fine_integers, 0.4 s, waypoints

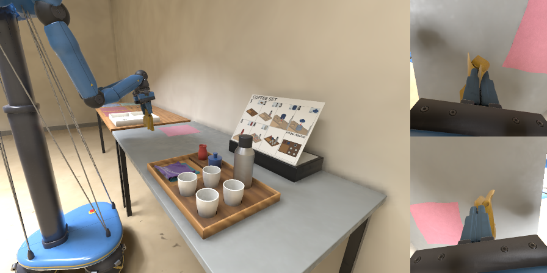R 498 -51 1007, 17 -1 -99, -99 1 -17, 2. L 496 52 983, 18 -1 -98, 98 -1 18, 7. Base. Camera 109 -1295 1233, 53 80 -30, 84 -55 2
49771,-5092,100656,-21296,21463,-1950,199,49594,5154,98325,21377,21068,1820,671,0,0,0

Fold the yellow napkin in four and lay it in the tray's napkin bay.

49748,-5443,100643,-21278,21435,-1908,78,49565,4818,98377,21395,21083,1871,636,-638,-6193,-13
